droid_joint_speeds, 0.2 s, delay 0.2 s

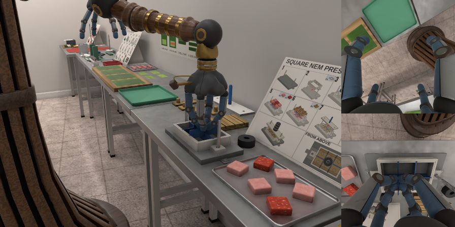R joints -48 39 124 104 -32 -82 -106, 392 -452 75, -1 1 -100, 87 49 0, 6, tips 0 -13 177, 12 0 178, 0 13 177, -12 -1 177. L joints 80 53 -111 136 50 -104 148, 425 251 325, 0 0 -100, 0 -100 0, 195, tips 0 110 179, 110 0 179, 0 -110 179, -110 0 179. Torso joints 591. Base. Camera -236 -1057 424, 59 73 -34, 77 -63 -2

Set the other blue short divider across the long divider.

[0.04, -0.06, -0.03, -0.18, -0.04, 0.08, 0.09, 1.00, 0.000, 0.000, 0.000, 0.000, 0.000, 0.000, 0.000, 0.000, 0.000, 0.000, 0.000, 0.000, 0.00, 0.00, 0.00, 0.00, 0.00, 0.00, 0.00, 0.00, 0.000, 0.000, 0.000, 0.000, 0.000, 0.000, 0.000, 0.000, 0.000, 0.000, 0.000, 0.000, 0.000, 0.000, 0.000, 0.00]
